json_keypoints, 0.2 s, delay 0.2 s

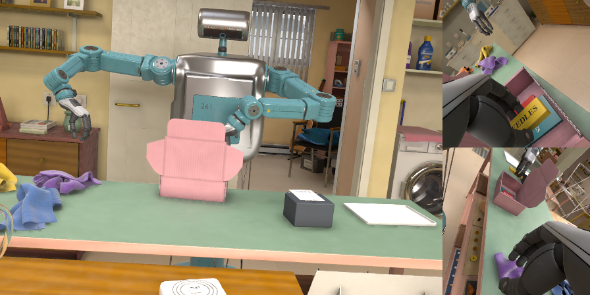R 363 -483 156, 0 0 -100, 45 89 0, 29, tips 15 25 124, 22 69 125, 4 70 125. L 425 20 124, 0 0 -100, 0 100 0, 25, tips 16 -26 124, 22 -66 125, 4 -65 126. Base. Camera 2000 86 460, -98 -3 -18, -5 100 8
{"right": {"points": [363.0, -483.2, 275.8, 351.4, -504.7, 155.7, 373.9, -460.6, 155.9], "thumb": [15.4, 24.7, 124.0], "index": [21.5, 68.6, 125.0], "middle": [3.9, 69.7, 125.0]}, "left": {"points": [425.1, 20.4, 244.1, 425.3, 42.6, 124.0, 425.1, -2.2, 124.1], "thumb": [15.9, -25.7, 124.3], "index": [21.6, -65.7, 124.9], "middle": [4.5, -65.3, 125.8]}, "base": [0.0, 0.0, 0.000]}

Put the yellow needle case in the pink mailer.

{"right": {"points": [363.1, -481.3, 276.6, 351.5, -503.2, 156.6, 374.0, -458.8, 156.6], "thumb": [15.5, 24.4, 124.1], "index": [21.6, 68.8, 125.1], "middle": [3.9, 69.8, 125.0]}, "left": {"points": [425.2, 22.3, 244.0, 425.4, 37.0, 124.0, 425.4, 6.8, 124.1], "thumb": [17.1, -42.2, 119.5], "index": [21.1, -57.0, 122.3], "middle": [4.7, -57.5, 123.0]}, "base": [2.2, -22.3, -0.023]}
